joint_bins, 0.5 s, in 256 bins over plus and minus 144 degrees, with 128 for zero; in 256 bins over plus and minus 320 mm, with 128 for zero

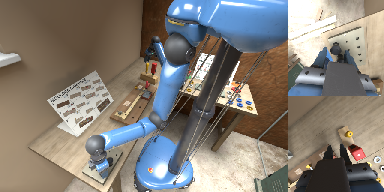R joints 34 7 123 4 -109 -8, 443 -443 262, 34 -15 -93, -41 -91 0, 26. L joints 57 0 102 0 -102 2, 274 511 93, 0 0 -100, 86 -51 0, 56. Torso joints 785. Base. Camera 18 721 814, 26 -73 -63, -92 -39 8

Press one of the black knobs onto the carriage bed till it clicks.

128 128 128 128 128 128 71 128 128 125 128 132 128 152 128 128 128 128
